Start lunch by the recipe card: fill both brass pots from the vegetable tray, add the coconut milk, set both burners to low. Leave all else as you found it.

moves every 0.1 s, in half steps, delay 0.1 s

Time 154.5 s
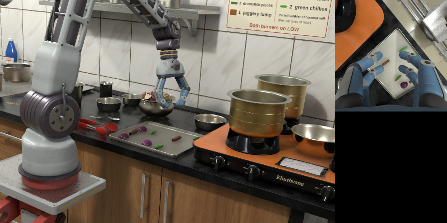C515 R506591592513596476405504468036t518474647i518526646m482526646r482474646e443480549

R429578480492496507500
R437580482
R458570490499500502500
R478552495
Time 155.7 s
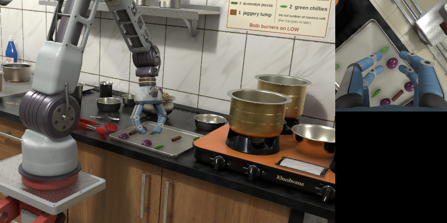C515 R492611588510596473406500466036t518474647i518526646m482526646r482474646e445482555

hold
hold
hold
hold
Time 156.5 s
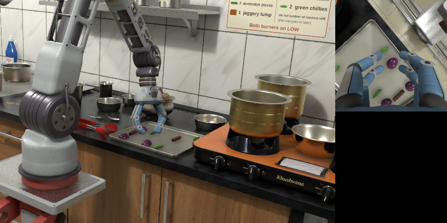C515 R491611588508596472404500473036t518474647i518526646m482526646r482474646e446482555

R494506499500536500500
R493508501500538500500
R495508502500538500500
R496508500500538500500
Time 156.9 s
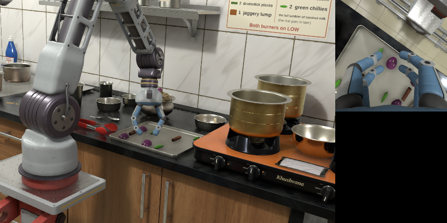C515 R490613588500596471400500500036t518474647i518526646m482526646r482474646e448483557

R496508500500538500500
R496510500500538500500
R496510498502538501500
R496514498502534501500
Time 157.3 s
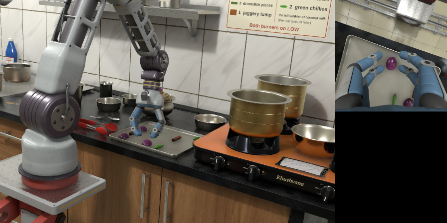C515 R489615588492596472404500528036t518474647i518526646m482526646r482474646e451484558

R498520499500528500500
R497526501500518500500
R497528501t500502499i500499500m500499500r500501500
R498522499t500506499i500496500m500496500r500504500
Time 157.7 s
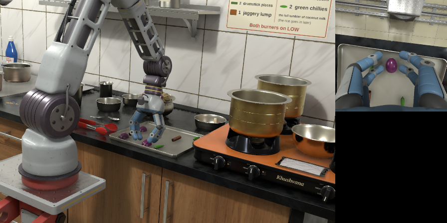C515 R488620588488596473409500541035t518474647i518526646m482526646r482474646e455486561

R500512500t500505500r500508500
Rt500504500i500496500r500504500
Rt500504500i500496500m500496500r500504500
Rt500504500i500496500r500504500
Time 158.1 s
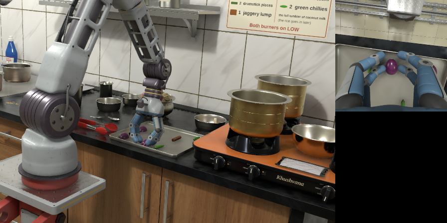C515 R488621588488596474409500541025t518480646i518521646m482523646r482479646e455486561

Ri500496500
Ri500497500m500496500
Rr500500501
R498506499t500501500m500499500r500501500
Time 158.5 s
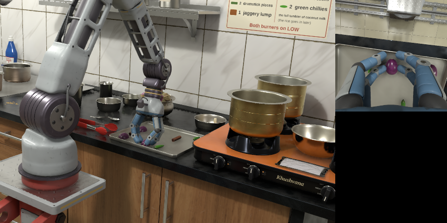C515 R488621588488596474409500541018t518483646i518517646m482522646r482480646e455486561

R499504497t500504498i500494498m500494498r500506498
R499494497t500505498i500493497m500493498r500508497
R498480499t500505499i500493498r500508498
R499462502
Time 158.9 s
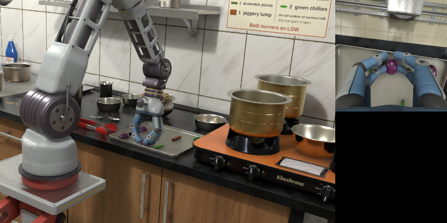C515 R488619588488596474409500541007t518488645i518511644m482521646r482482646e454486560

R501454503t500501500r500507498
R500458500
R500468500t500495502i500507503m500495501r500502501
R500482500m500494501
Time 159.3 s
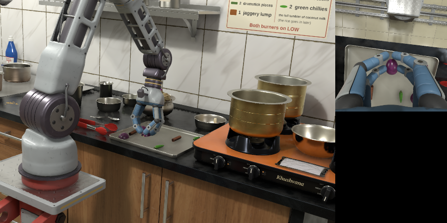C515 R488610588488596474409500541006t518488645i518510645m482521646r482481646e450483556

Ri500506502m500493501r500503501
Rm500493500
Rt500499500m500493499r500506499
Rm500493498
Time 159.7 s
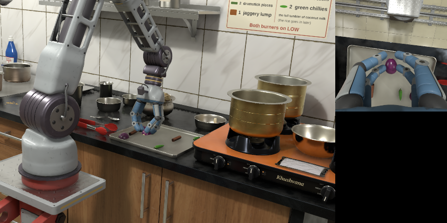C515 R488610588488596474409500541016t518484647i518516647m482519648r482480648e449483555

Rm500493498r500507498
Rm500492497r500508497
Rr500509497
Rr500509497
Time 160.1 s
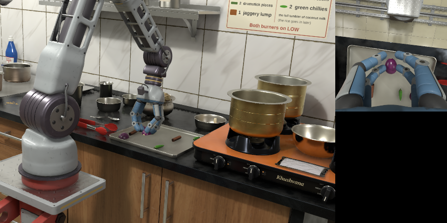C515 R488610588488596474409500541017t518483647i518516647m482518648r482480648e449483555

Rm500491496r500510497
Rr500510496
Rm500491496r500511496
R502494501
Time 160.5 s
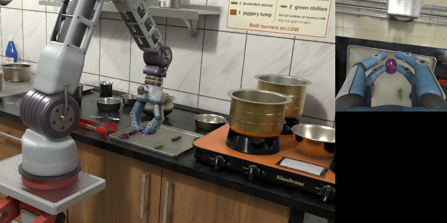C515 R488610588488596474409500541017t518484647i518516647m482519647r482481647e449483555

R508476502501498498500m500490496r500511496
R520454505505494494500m500489496
R540434509507492490500r500512496
R560424515508492488500m500488496
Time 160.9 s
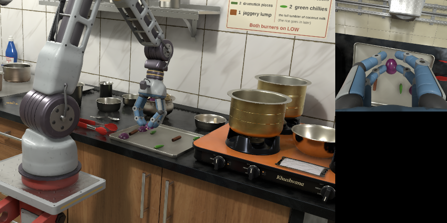C515 R492601589493597476407503538017t518484647i518516647m482519647r482481647e446481551

R573424519511490488500r500513495
R579430520511490488500m500488495
R583434522509490487500m500487495
R587438524509490487500r500513495
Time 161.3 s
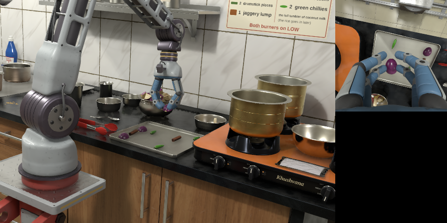C515 R509586594503599483405508531017t518484647i518516647m482519647r482482647e445480547

R588440525510488485500m500486495r500514495
R588442525510488485500
R591446524512490486500m500485495
R593450525512490486500r500515495
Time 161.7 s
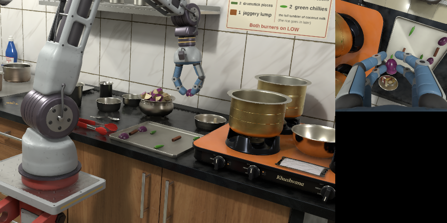C515 R529573599514599492404515525017t518484647i518516647m482519647r482482647e450481548

R593452525510490485500
R595454526510490485500m500484495r500515494
R597456525512490486500
R596460526511490488500m500483494r500516494
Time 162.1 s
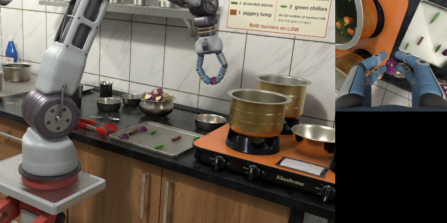C515 R549563605524597501405523519017t518483647i518516647m482519647r482482647e458484551

R598464527509490487500
R601468527510488485500
R601470527512488486500m500482494r500517494
R603476527512490486500m500482493
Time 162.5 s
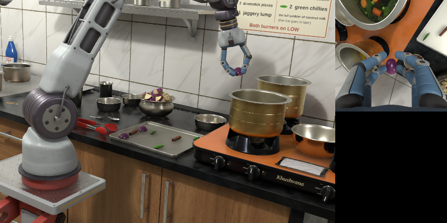C515 R571556610532594510406531513017t518483647i518516647m482519647r482482647e470490555

R604484528512490486500
R604492528510490485500m500482493r500518493
R604504528509492487500m500481493
R603518527507494490500
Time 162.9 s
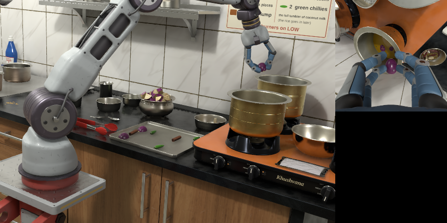C515 R593554617540590519408539509017t518483647i518516647m482518647r482482647e485502560

R597536525505496494500m500481492
R585556523r500519493
R566578520m500480492
R545588514
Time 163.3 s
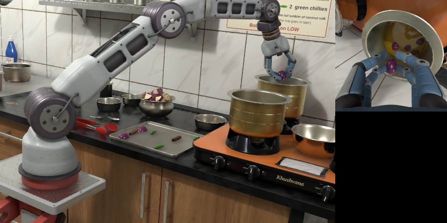C515 R611566621541589521409540508017t518483647i518516647m482518647r482482647e501520566

R523574507r500520492
R508552502
R502526501m500480492
R500508500r500521492
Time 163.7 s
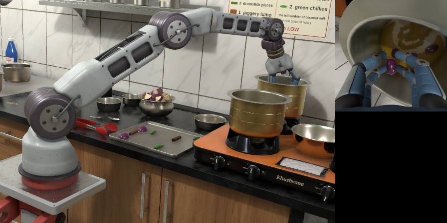C515 R614577622542588521409541508017t518483647i518516647m482518647r482482647e503524567

Rm500479492
Rm500479491
Rr500522491
R500500500
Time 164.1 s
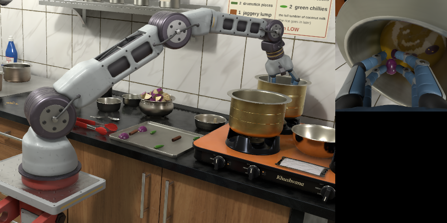C515 R614577622542588521409541508017t518483647i518516647m482518647r482482647e503523567

Rm500478491
Rt500497500i500503500m500481491r500519491
R500496500t500494500i500506500m500485492r500516492
Rt500491500i500510500m500489493r500511493
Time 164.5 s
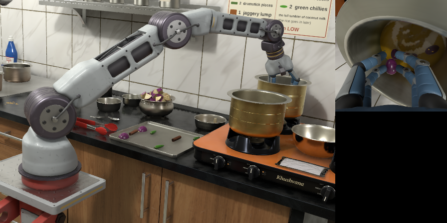C515 R614577622542588521409541508022t518481647i518519647m482518646r482482646e503523567

R500496500t500490500i500511500m500494494r500506494
Rm500496496r500504496
R500496500m500498497r500502497
R500486500m500499499r500501499
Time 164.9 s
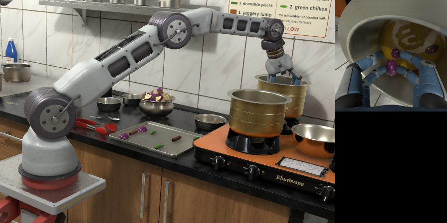C515 R614576622542588521409541508042t518471647i518529647m482520643r482481643e503523567

R496466498m500501500r500499500
R487444498m500502501r500497501
R471422496m500504502r500496502
R449414494499504502500m500506502r500494502
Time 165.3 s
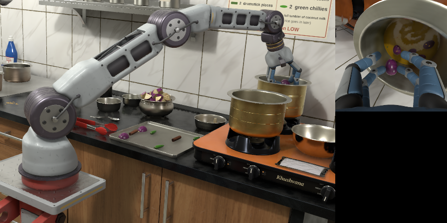C515 R611566622542588521409541508042t518471647i518529647m482522644r482478644e501520566

R425424489496508507500m500507502r500493502
R407446489492512512500t500503500i500497500m500502502r500498502
R396464488491514513500t500503499i500496499m500497500r500503500
R390482487490514515500t500501500i500499500m500501501r500499501
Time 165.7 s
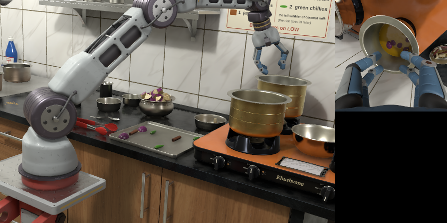C515 R593553619538591515408536514038t518473647i518528647m482526646r482474646e487505564

R388496486490514515500t500501500i500499500m500499500r500501500
R391508485490514515500t500504499i500494499m500495499r500505499
R391514485493514514500t500501500i500499500m500499500r500501500
R390520487493514514500m500501500r500499500
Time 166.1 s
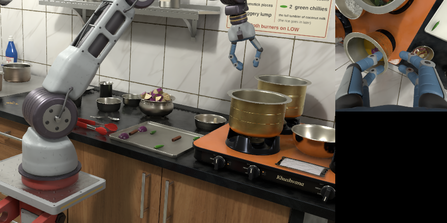C515 R569554616529595506406527522032t518476646i518524646m482523646r482477646e472493560

R390524487490514515500
R393528486490514515500
R393532486490516515500
R395536487492516516500
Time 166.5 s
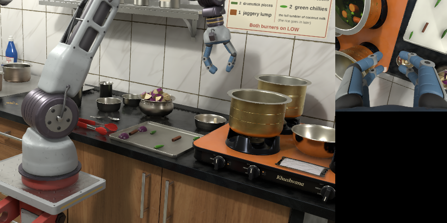C515 R546560613520598497407520531035t518474646i518526646m482526646r482474646e460486556

R396540488492514516500
R397540486491514513500
R399544487491514513500
R399546487492514516500
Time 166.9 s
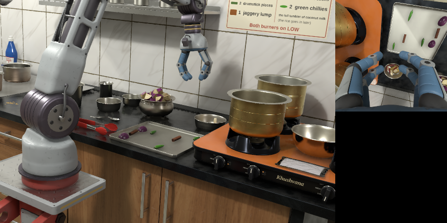C515 R523569610510599489409513539035t518474646i518526646m482526646r482474646e451483554

R399548487492514516500
R401550488490514515500
R403552487490514515500
R405558488492514516500
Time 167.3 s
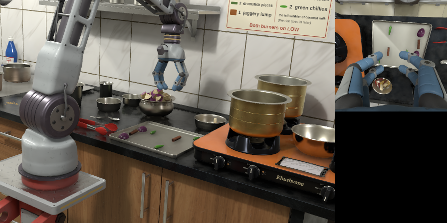C515 R502579607498598482413507548035t518474646i518526646m482526646r482474646e445481553

R405560488493516514500
R407562489493516514500
R410564488493514514500
R416570489494512512500
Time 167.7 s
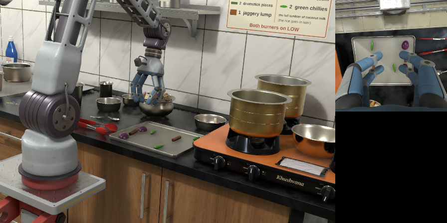C515 R482592605486596478418502557035t518474646i518526646m482526646r482474646e443481554

R422578490
R433576491
R456566493
R479548498
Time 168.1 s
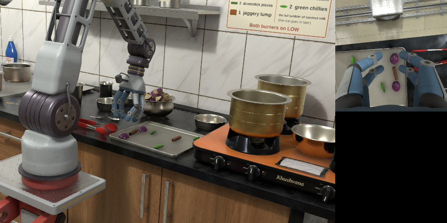C515 R468608603483596476420500560035t518474646i518526646m482526646r482474646e443482559

R491524500
hold
hold
hold
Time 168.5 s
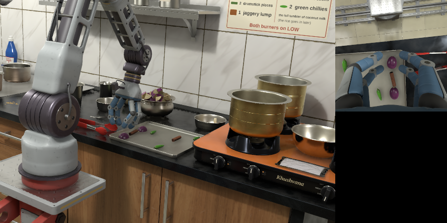C515 R467611603483596477420500560035t518474646i518526646m482526646r482474646e443483561

hold
R497512501500506500500
R496526500500514500500
R497536501499514502500
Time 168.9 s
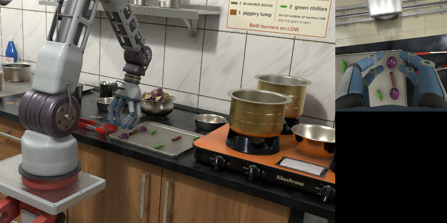C515 R466613603482596478423500563035t518474646i518526646m482526646r482474646e444484562

R497536501500510500500
R497532501500506500500
R498524499t500501500i500499500m500499500r500501500
R500516500t500505500i500496500m500496500r500504500
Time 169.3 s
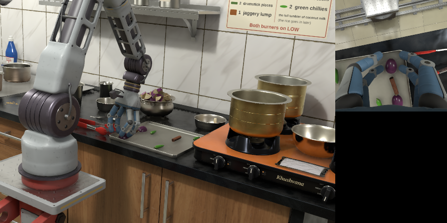C515 R466620603480596478426500567035t518474646i518526646m482526646r482474646e447486566

R500508500m500492500r500508500
Rt500505500i500496500m500496500r500504500
Rt500505500i500496500m500496500r500504500
Rt500504500i500496500m500496500r500504500
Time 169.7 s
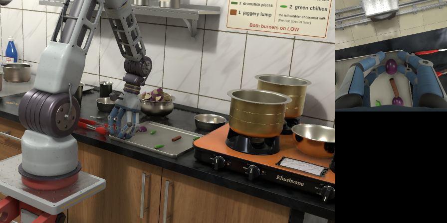C515 R466621603480596479426500567024t518481646i518521646m482521646r482478646e447486567

Rt500503500i500496500
Ri500497500
Rt500502499i500497499m500497499r500503499
Rt500505498i500494498m500493498r500507498
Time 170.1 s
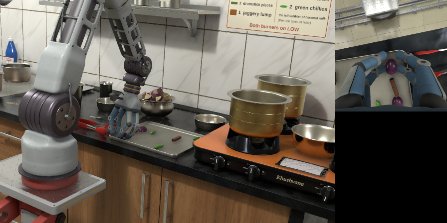C515 R466621603481596479426500567017t518484646i518517646m482520646r482479646e447486566

R498504499i500494498
R498494499t500504499i500495498m500492498r500508498
R499480497i500497499
R500462500
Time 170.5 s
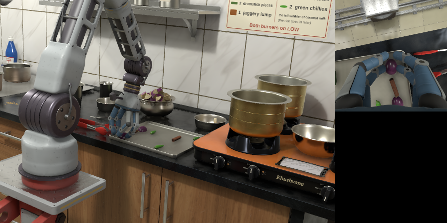C515 R465619603480596478426500567006t518489645i518511644m482519646r482480646e447485565

R502454501
R502458501
R500468500
R500482500
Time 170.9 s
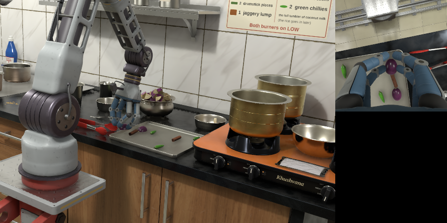C515 R466610603480596478426500567005t518489645i518511644m482519646r482480646e443483560

hold
hold
hold
hold
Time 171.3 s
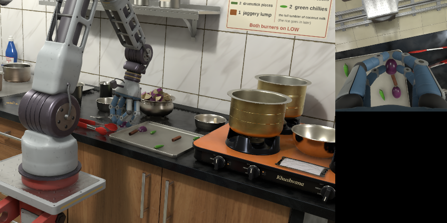C515 R466610603480596478426500567005t518489645i518511644m482519646r482480646e443483560

hold
hold
hold
hold
